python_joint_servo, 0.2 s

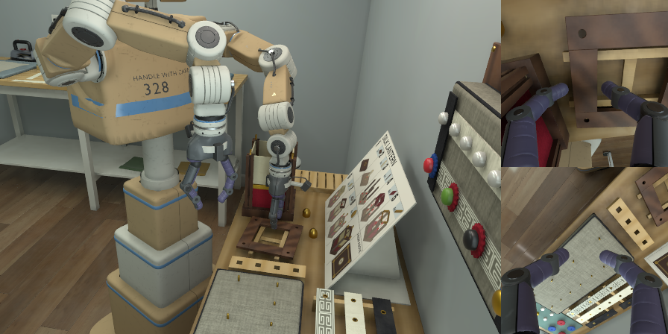R joints 120 13 -131 72 -67 38 73, 481 -238 251, -1 0 -100, 29 96 0, 36, tips 0 -26 146, 0 26 146. L joints 88 -10 -126 56 -58 16 -86, 435 71 35, 0 0 -100, 39 -92 0, 39, tips 0 28 146, 0 -27 146. Torso joints 597. Base. Camera 988 -738 668, -57 70 -43, 77 64 3
right.servo_j([2.100, 0.227, -2.288, 1.257, -1.167, 0.661, 1.269])
right.gripper.move(0.036)
right.move_thumb(0.000, -0.026, 0.146)
right.move_index(0.000, 0.026, 0.146)
left.servo_j([1.532, -0.174, -2.192, 0.977, -1.020, 0.284, -1.492])
left.gripper.move(0.039)
left.move_thumb(0.000, 0.028, 0.146)
left.move_index(0.000, -0.027, 0.146)
torso.move(0.597)
base.move(0.000, 0.000, 0.000)

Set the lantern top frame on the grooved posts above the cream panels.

right.move_thumb(0.000, -0.027, 0.146)
left.servo_j([1.506, -0.185, -2.208, 0.947, -1.005, 0.282, -1.501])
left.gripper.move(0.031)
left.move_thumb(0.000, 0.024, 0.146)
left.move_index(0.000, -0.022, 0.146)
